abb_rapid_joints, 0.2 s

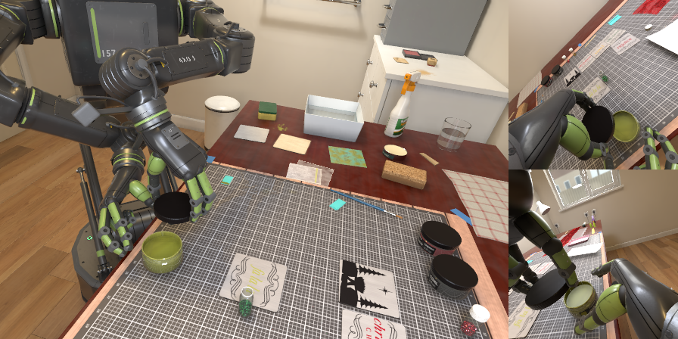R joints 84 21 -121 105 10 -93 -173, 569 -93 47, 78 32 -53, 45 -88 13, 94, tips 15 -8 124, 23 98 127, 6 102 125, -10 40 66, -21 39 59. L joints 87 -5 -87 60 51 -95 98, 591 -46 112, -2 -5 -100, -82 -57 5, 68, tips 15 -6 124, 24 -88 125, 6 -89 125, -10 -42 56, -22 -42 51. Torso joints 324. Camera 1027 -185 479, -70 47 -54, 50 86 10
T_ROB_R: MoveAbsJ [83.9,21.1,-121.2,104.7,10.0,-93.0,-172.8], vmax, fine, tool0;
T_ROB_R: g_MoveTo 93.6;
T_ROB_R: Set_thumb [14.6,-8.5,124.1];
T_ROB_R: Set_index [23.1,97.8,126.7];
T_ROB_R: Set_middle [6.4,102.4,125.4];
T_ROB_R: Set_ring [-9.8,40.5,65.6];
T_ROB_R: Set_little [-21.0,38.8,59.3];
T_ROB_L: MoveAbsJ [87.0,-5.0,-86.8,59.6,51.3,-95.5,97.9], vmax, fine, tool0;
T_ROB_L: g_MoveTo 67.5;
T_ROB_L: Set_thumb [15.3,-6.0,124.3];
T_ROB_L: Set_index [23.9,-88.5,125.4];
T_ROB_L: Set_middle [5.9,-88.5,125.2];
T_ROB_L: Set_ring [-10.4,-42.1,56.3];
T_ROB_L: Set_little [-22.0,-41.9,50.9];
Set_torso [323.6];

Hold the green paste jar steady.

T_ROB_R: MoveAbsJ [83.8,18.3,-121.7,100.3,12.8,-92.3,-172.3], vmax, fine, tool0;
T_ROB_R: g_MoveTo 93.8;
T_ROB_R: Set_thumb [14.5,-8.5,124.3];
T_ROB_R: Set_index [23.4,101.8,125.7];
T_ROB_R: Set_middle [6.4,102.5,125.4];
T_ROB_R: Set_ring [-9.8,40.6,65.6];
T_ROB_R: Set_little [-20.7,38.8,59.3];
T_ROB_L: MoveAbsJ [86.9,-7.9,-88.6,56.5,49.7,-95.1,97.3], vmax, fine, tool0;
T_ROB_L: g_MoveTo 52.7;
T_ROB_L: Set_thumb [17.0,-35.7,120.8];
T_ROB_L: Set_index [23.0,-73.8,125.4];
T_ROB_L: Set_middle [6.0,-73.7,123.1];
T_ROB_L: Set_ring [-10.6,-42.3,56.1];
T_ROB_L: Set_little [-21.3,-41.1,51.6];
Set_torso [324.7];
